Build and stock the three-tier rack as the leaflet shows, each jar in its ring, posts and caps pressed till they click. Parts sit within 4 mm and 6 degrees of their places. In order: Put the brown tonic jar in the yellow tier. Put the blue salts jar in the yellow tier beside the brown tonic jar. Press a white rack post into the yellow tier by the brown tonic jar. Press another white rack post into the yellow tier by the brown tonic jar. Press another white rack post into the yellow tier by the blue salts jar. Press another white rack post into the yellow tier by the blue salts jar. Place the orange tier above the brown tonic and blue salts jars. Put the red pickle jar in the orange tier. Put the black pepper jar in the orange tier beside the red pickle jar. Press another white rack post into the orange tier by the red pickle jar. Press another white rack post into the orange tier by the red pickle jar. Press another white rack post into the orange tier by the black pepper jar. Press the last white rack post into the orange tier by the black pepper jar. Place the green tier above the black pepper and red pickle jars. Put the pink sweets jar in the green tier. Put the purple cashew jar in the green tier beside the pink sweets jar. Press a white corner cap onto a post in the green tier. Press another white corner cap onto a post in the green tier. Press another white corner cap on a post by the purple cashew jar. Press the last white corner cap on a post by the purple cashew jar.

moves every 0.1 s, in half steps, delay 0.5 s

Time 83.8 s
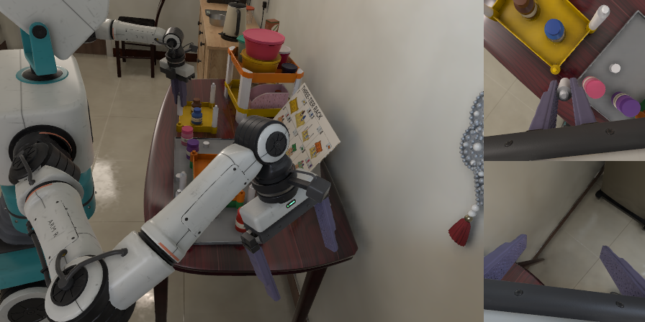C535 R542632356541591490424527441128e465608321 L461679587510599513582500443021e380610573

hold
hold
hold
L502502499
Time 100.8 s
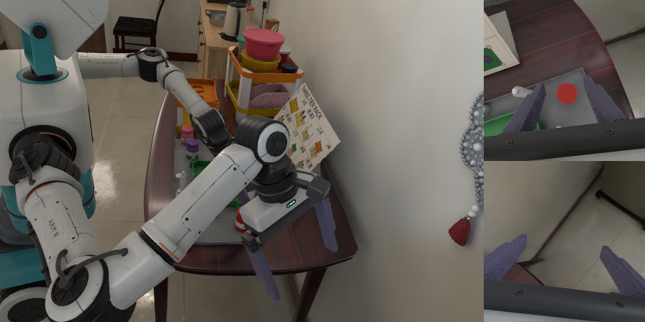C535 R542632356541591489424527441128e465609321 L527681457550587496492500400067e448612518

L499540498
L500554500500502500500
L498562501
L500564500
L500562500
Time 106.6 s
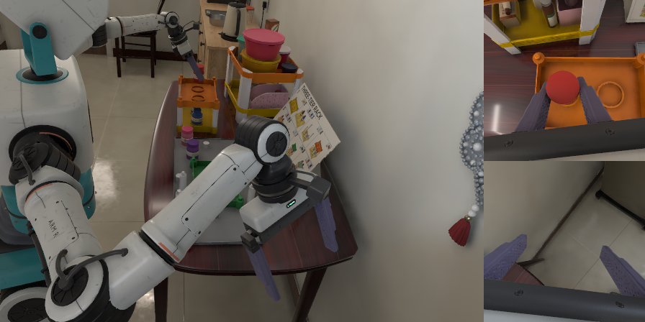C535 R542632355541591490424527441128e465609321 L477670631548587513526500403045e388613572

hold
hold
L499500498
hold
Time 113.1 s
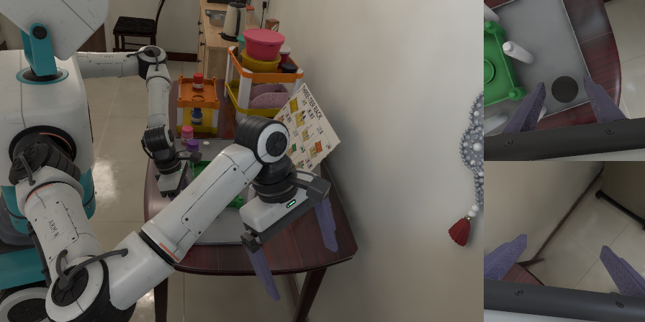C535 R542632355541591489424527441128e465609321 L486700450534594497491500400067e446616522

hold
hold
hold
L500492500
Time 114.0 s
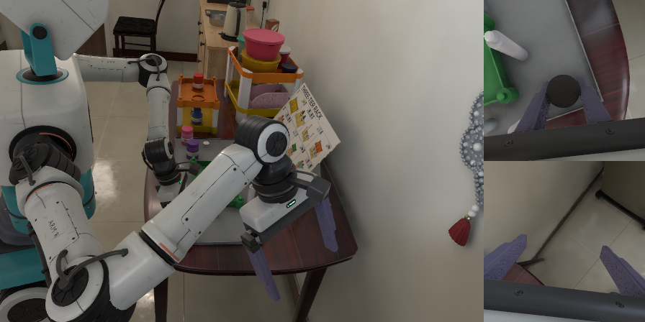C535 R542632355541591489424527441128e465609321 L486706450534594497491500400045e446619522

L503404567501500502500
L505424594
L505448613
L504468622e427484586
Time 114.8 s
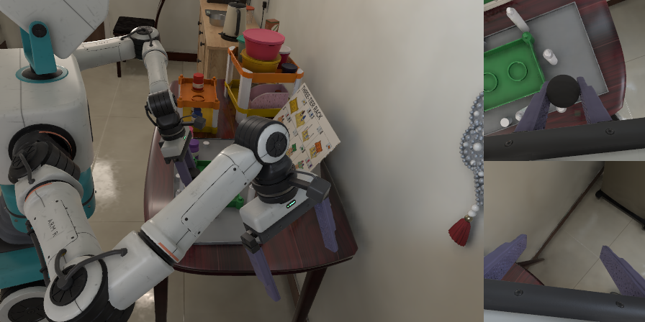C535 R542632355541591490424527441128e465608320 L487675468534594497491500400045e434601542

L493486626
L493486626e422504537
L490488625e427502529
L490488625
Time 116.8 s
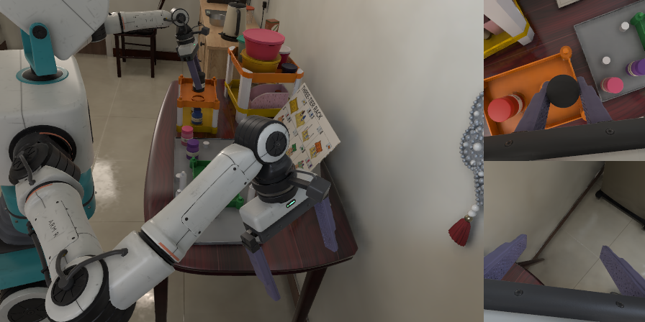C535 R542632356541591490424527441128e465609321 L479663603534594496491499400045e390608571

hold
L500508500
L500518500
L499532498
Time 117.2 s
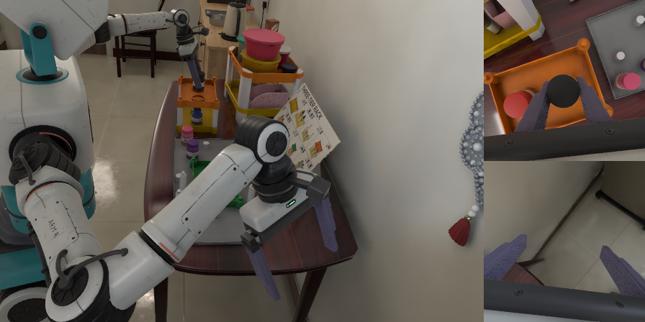C535 R542632356541591489424527441128e465609321 L478666607534594497491500400045e391609571

L497540499
L498536501
L500528500
L502520499
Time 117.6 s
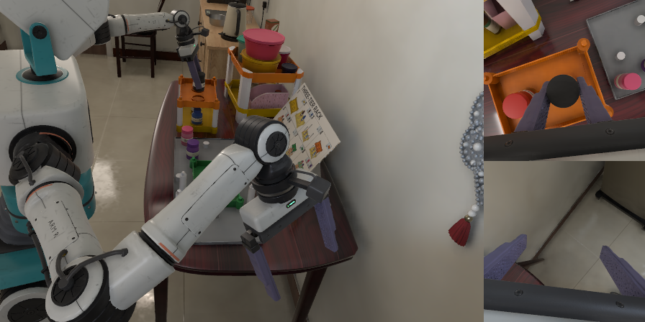C535 R542632355541591490424527441128e465609321 L478668607534594497491500400045e391610571

L500514500
L500508500
hold
hold
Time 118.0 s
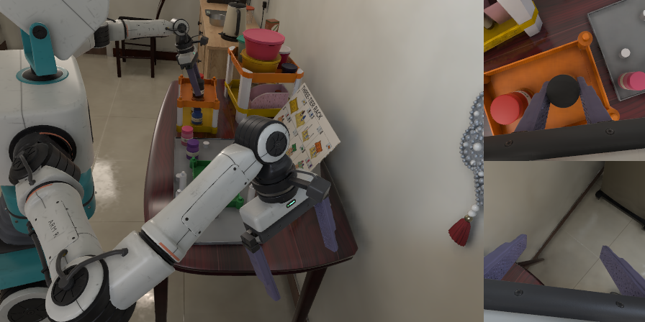C535 R542632356541591490424527441128e465609321 L478676607534594497491500400045e390613571

hold
hold
hold
hold
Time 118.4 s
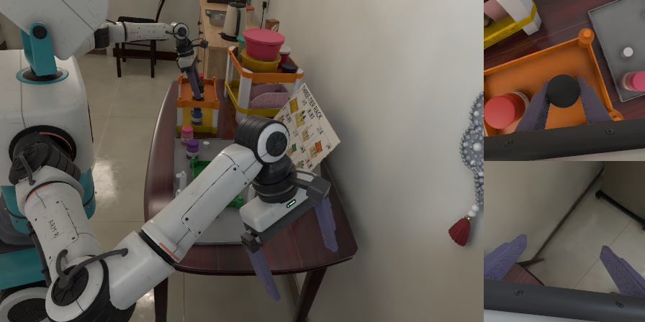C535 R542632355541591490424527441128e465609321 L478678607534594497491500400045e390614571

hold
L498502501500500500516
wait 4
L500500500
L502492499
L502478499
L500456500
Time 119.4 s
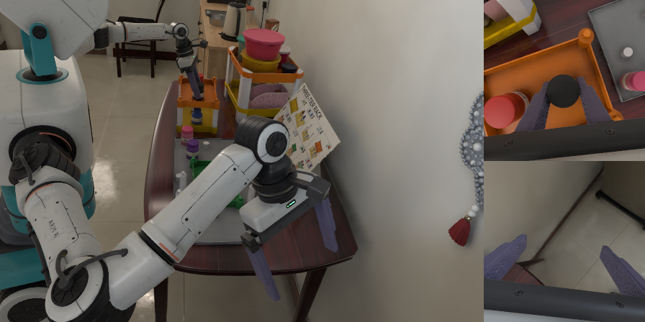C535 R542632355541591490424527441128e465609321 L478678607534594497491500400048e390614572

L500432500
L500426496500500500479
L504436488e503470497
L515454467e506474498
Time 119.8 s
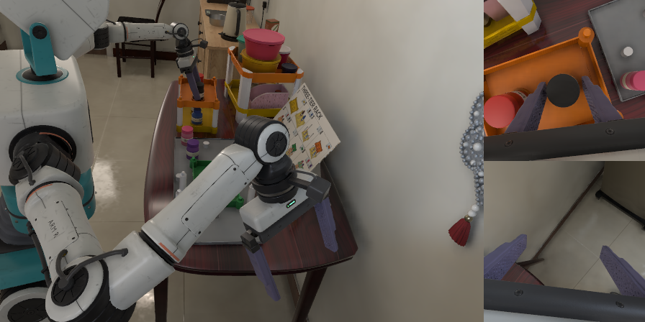C535 R542632355541591489424527441128e465609321 L478677607534594497491500400061e390613572

L529468434
L540482406
L547490391
L549496384
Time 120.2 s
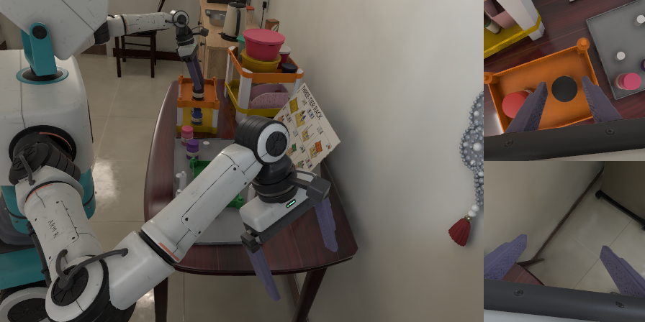C535 R542632355541591489424527441128e465608321 L478663607534594497491500400061e391607571

L548502382499500498500
L550506380498502494500e529492492
L551512379496504489500e527496492
L552516381496506484500e523504494
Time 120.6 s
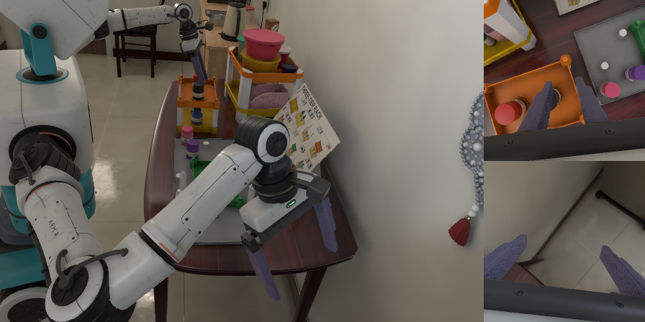C535 R542632355541591489424527441128e465609321 L485657591534594497491500400040e391605571

L553520383496506482500e527510492
L555522382495506481500e533514490
L555526384494508479500e536512487
L555526384495508476500e538516486
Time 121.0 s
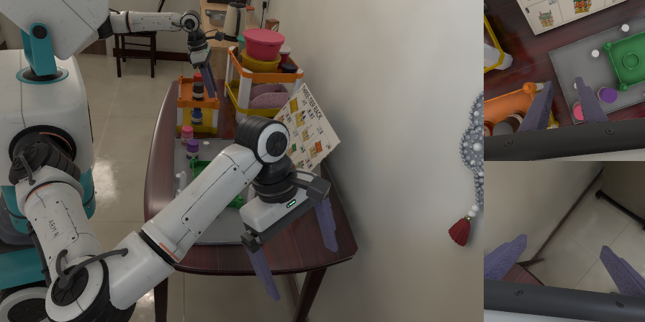C535 R542632355541591489424527441128e465609321 L496658564537593497491500400040e397603569

L556524386495508476500e544520482
L558526385495508476500e554522474
L558528385496508478500e559528468
L558528385496508478500e564530459
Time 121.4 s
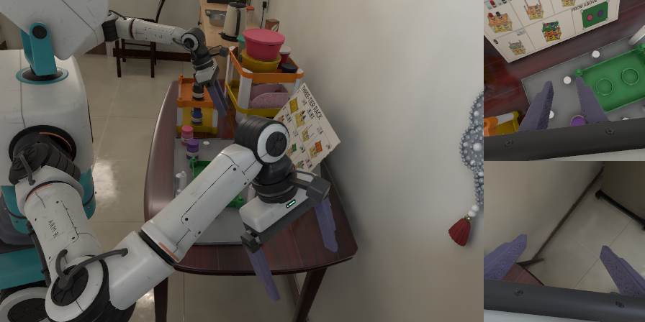C535 R542632355541591489424527441128e465609321 L507662538548587493486499401040e404605566

L557530388496506478500
L551534396498506482500
L545534409497504486500
L535532434498502488500
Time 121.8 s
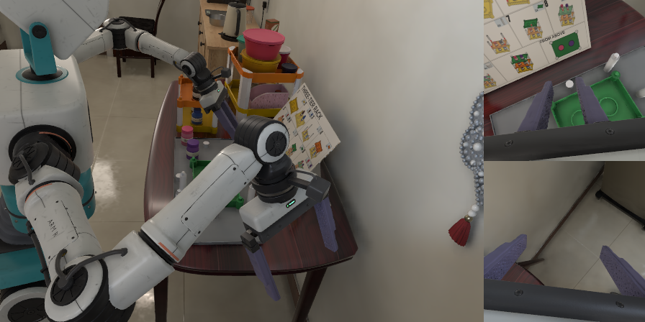C535 R542632355541591489424527441128e465608321 L520668513562577487480499402040e416610560

L522526462499502492500
L512518485
hold
hold
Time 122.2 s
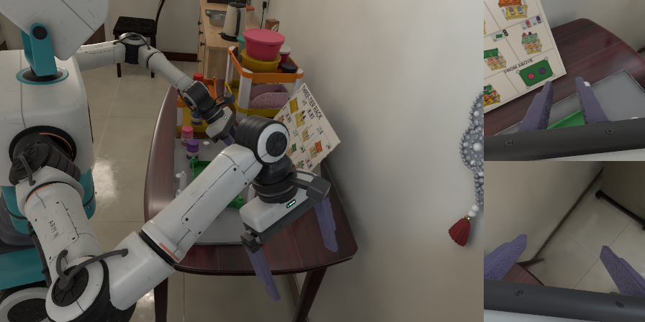C535 R542632355541591489424527441128e465609321 L531675488571568481475499403040e429619549

hold
L501502502
L501506502
L501516502501500497500e501506497
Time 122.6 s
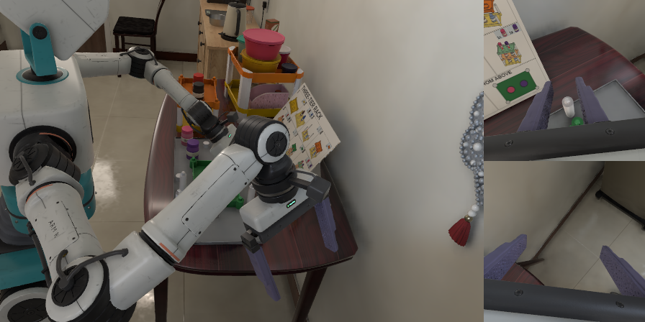C535 R542632356541591489424527441128e465609321 L535680480574565480474499403040e432624546

L500532500
L500550500
L501558502
L500556500
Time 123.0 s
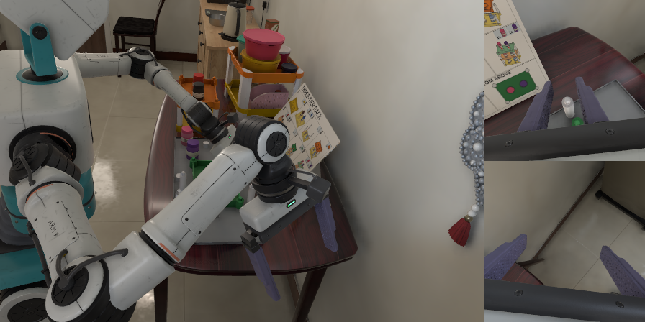C535 R542632355541591490424527441128e465609321 L535680480574565480474500403040e432624546

L500546500
L500532500e502514493
L499518498
hold
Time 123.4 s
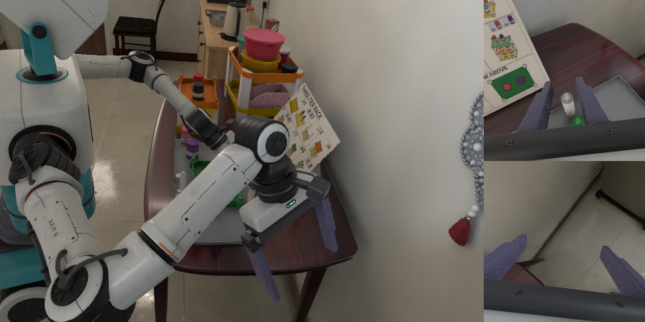C535 R542632355541591490424527441128e465609321 L535689481574564480474500403040e432630544

hold
L501500502500498500470
hold
L500500500
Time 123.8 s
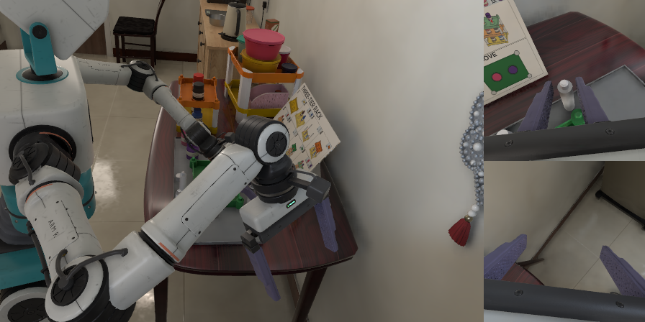C535 R542632355541591489424527441128e465608321 L535697481574564480474500403040e432634543

hold
hold
hold
L500498500
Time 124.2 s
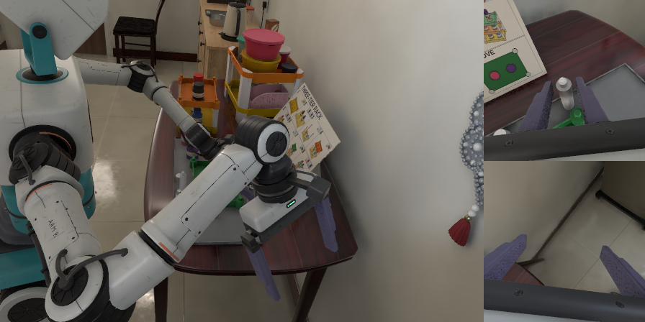C535 R542632355541591490424527441128e465609321 L535698481575564481475500403040e432635543

L500486500
L500470500
L500448500
L498428505
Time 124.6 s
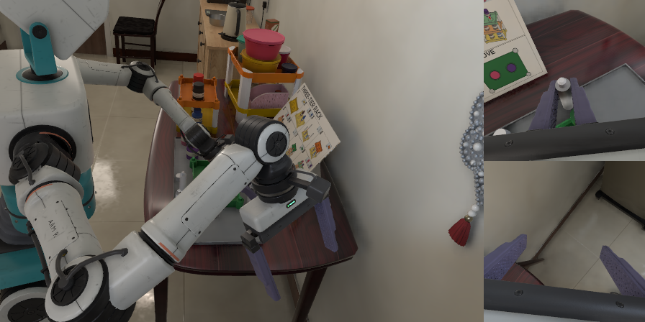C535 R542632355541591490424527441128e465608321 L535698481575564481475500403021e432635543

L493424528501496502500e490448525
L486432556500488500500e478454534
L481454582498484501500e461470544
L477472600500482500500e451480548
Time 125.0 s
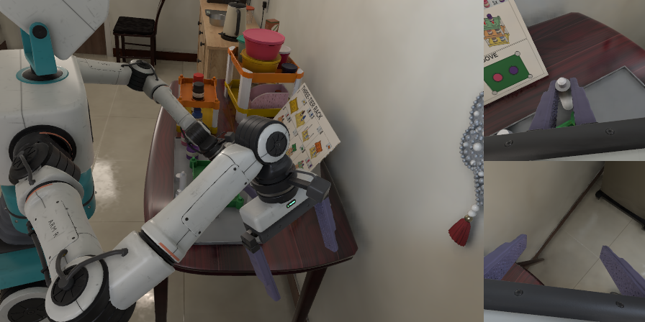C535 R542632355541591489424527441128e465609321 L535693481575564481475500403021e432631544

L475482607500482500500e445484548
L473482608500482500500e444484544
L475480607500480500500
L475482607501480502500
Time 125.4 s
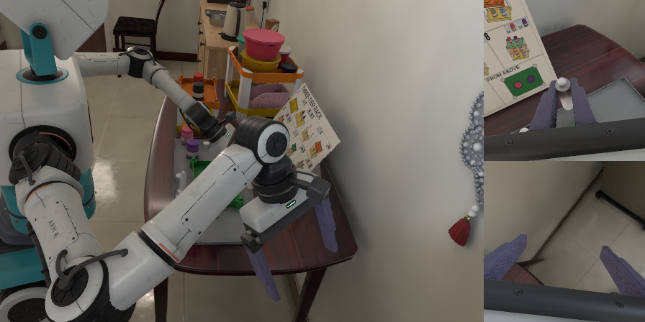C535 R542632355541591490424527441128e465608321 L533678489576564485481500402021e427622552

L475482607501480502500
L473482608500482500500e446482528
L473480608500482500500
L473480608500480500500
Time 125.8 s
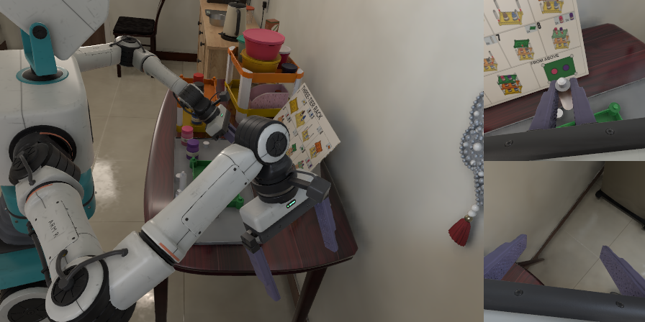C535 R542632355541591490424527441128e465609321 L528673513577564496494500400021e415619561

L473482606500480500500
L473482608500480500500e456490514
L473480608500480500500e459486511
L473482608503480501500e463488509
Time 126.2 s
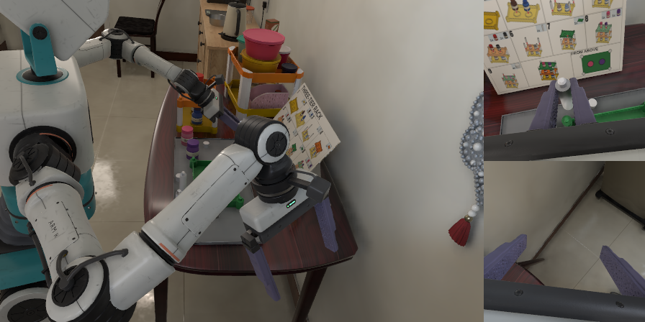C535 R542632355541591490424527441128e465609321 L522669537577564507509500400021e403616567

L473482606503480501500
L473480606500482500500
L472482608500482500500
L473480606500480500500
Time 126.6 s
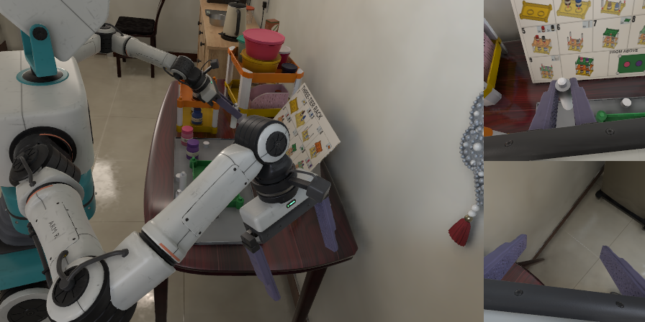C535 R542632356541591490424527441128e465609321 L516665560575564518524500403021e393614571

L474482593500480500500
L480486578502482499500e494490500
L485490559502488499500
L490494538
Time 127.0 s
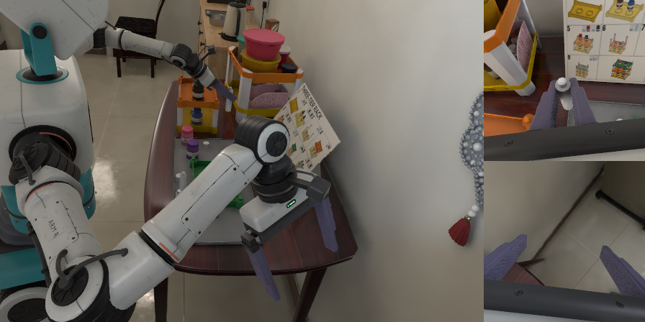C535 R542632355541591490424527441128e465609321 L510661584571564528537500407021e387613572

L495496517
L500498504
hold
hold
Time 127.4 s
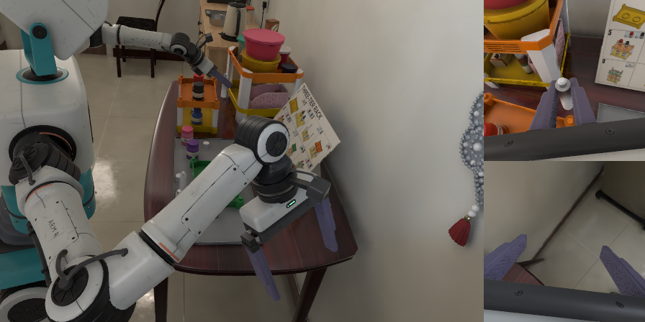C535 R542632355541591490424527441128e465609321 L506657603567564538549500413021e385612572

L498500511500498500500
L493500526500496500500
L486500550500492500500
L482502573500488500500
